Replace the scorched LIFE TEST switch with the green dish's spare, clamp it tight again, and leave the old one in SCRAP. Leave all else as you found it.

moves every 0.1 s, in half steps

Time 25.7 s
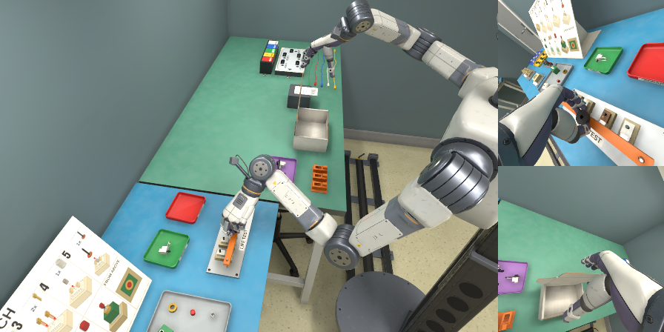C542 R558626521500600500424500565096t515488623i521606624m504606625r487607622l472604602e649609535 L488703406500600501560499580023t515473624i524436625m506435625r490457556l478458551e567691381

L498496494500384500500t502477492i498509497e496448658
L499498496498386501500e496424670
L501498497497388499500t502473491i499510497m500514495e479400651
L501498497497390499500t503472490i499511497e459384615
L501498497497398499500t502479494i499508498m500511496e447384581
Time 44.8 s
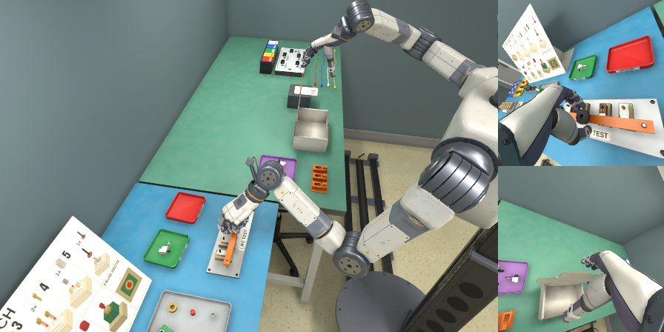C542 R559626521500600500424500565096t515488623i521606624m504606625r487607622l472604602e649609535 L489702406501600499595500531036t515479624i523427625m506427625r490459565l478460559e572694373

L497498497502616499500
L497496497502614499500
L497496497503614501500
L495498497504614501500
L494498496504612499500
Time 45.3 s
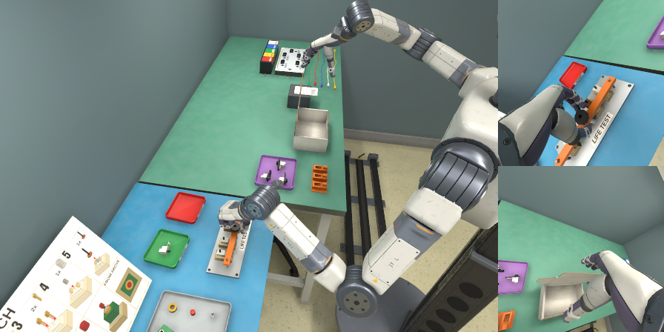C542 R559626521500600500424500565096t515488623i521606624m504606625r487607622l472604602e649609535 L489703406500600498574499432036t515479624i523427625m506427625r490460566l479461560e566688346

L492496496502614499500e433446459
L492494496502612499500
L493494498504604499500t500496501i500507501m500505500
L493494498504572499500i500509501
L495494497502536499500t500495500i500505500m500505500
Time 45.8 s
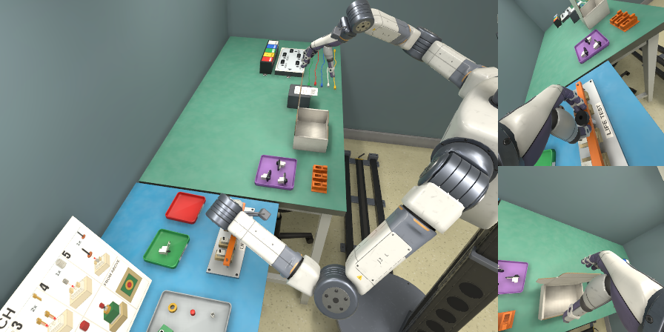C542 R559626521500600500424500565096t515488623i521606624m504606625r487607622l472604602e649609535 L489702406500600499491499400029t515476625i523433626m506431626r490460566l479461560e549675341

L497496499500502500500t500495499i500503499
L497498499500470500500t502479493i499511496m499509496r500500498l500500498
L497498499500430500500t503468488i498518494m499515493r500500497e549534490
L498498501501400502500t503469488m499515493l501500497
L498496501501388502500t503469488i497518494m500516494r500500497e570550508
